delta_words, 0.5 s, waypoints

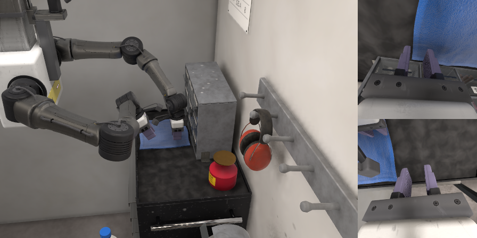R -121 822 1125, 47 88 2, 19 -8 -98, 28. L -10 914 1238, 0 100 0, -14 0 99, 28. Base. Camera 983, 0 55 83, 100 0 0

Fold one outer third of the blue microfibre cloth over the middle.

R left 43 down 87 away 95 tipaway 2 cw 3 tipleft 14 L tipaway 0 B500500500
